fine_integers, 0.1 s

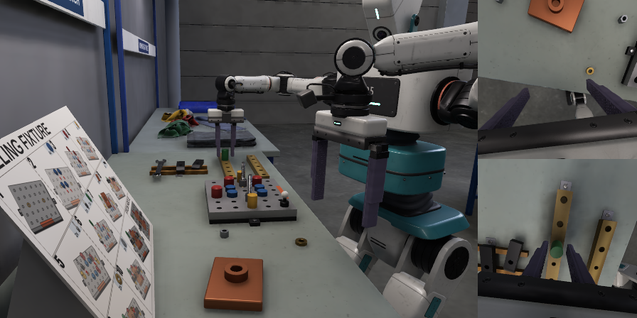R 347 -489 50, 0 0 -100, -95 31 0, 41. L 451 272 128, 0 0 -100, 0 -100 0, 128. Base. Camera 895 758 372, -42 -87 -25, -90 43 2
34713,-48889,4959,18462,-25414,14,4110,45093,27157,12841,31407,-1,-1,12800,0,0,0

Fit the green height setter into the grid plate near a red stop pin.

34911,-48912,5059,18459,-25417,16,110,45106,27154,12856,31407,-1,-1,12800,-16,1,-1
